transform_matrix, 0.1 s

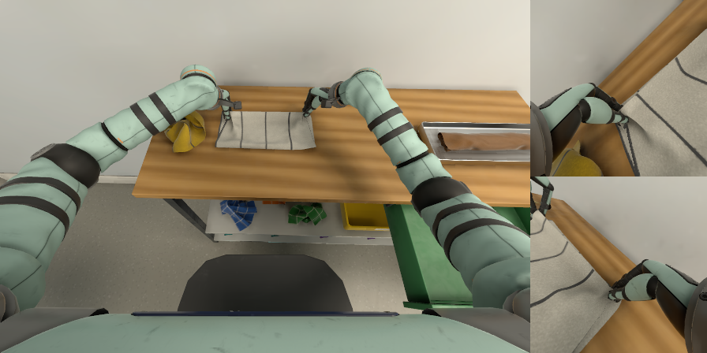R 614 -130 870, -5 33 -94, 95 31 6, 0, tips 14 37 105, 17 44 106, 3 38 105. L 601 117 871, -2 -7 -100, -100 2 2, 0, tips 12 -37 105, 20 -43 106, 3 -38 105. Base. Head 0 55. Camera 126 0 1355, 47 0 -88, 0 -100 0
right matrix: -0.314 0.948 -0.054 0.614 0.890 0.314 0.332 -0.130 0.331 0.056 -0.942 0.870; gripper: 0.000; thumb: 0.014 0.037 0.105; index: 0.017 0.044 0.106; middle: 0.003 0.038 0.105
left matrix: -0.023 -1.000 -0.021 0.601 -0.997 0.024 -0.074 0.117 0.075 0.019 -0.997 0.871; gripper: 0.000; thumb: 0.012 -0.037 0.105; index: 0.020 -0.043 0.106; middle: 0.003 -0.038 0.105
base: 0.000 0.000 0.000
head: 0.001 0.959

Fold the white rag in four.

right matrix: -0.320 0.947 -0.011 0.615 0.890 0.304 0.341 -0.130 0.326 0.100 -0.940 0.871; thumb: 0.013 0.039 0.104; index: 0.017 0.041 0.105; middle: 0.004 0.042 0.105
left matrix: -0.027 -0.999 0.030 0.603 -0.997 0.025 -0.074 0.116 0.074 -0.032 -0.997 0.871; thumb: 0.013 -0.040 0.103; index: 0.018 -0.040 0.104; middle: 0.003 -0.041 0.105
head: -0.001 0.959
